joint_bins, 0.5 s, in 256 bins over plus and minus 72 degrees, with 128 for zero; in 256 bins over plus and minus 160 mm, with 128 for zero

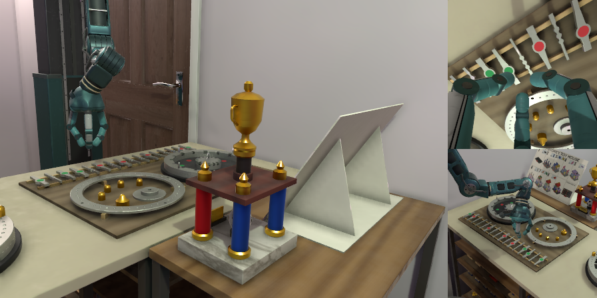R joints 30 17 74 -36 -109 -64, 360 -235 106, 1 -1 -100, 89 46 0, 24, tips 0 -21 152, 18 10 152, -18 10 152. Torso joints 834. Base. Camera 1260 -828 353, -56 79 -24, 81 59 5

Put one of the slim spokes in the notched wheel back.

128 130 119 129 132 131 42 128 128 128 128 128 128 128 128 128 128 128 128 128
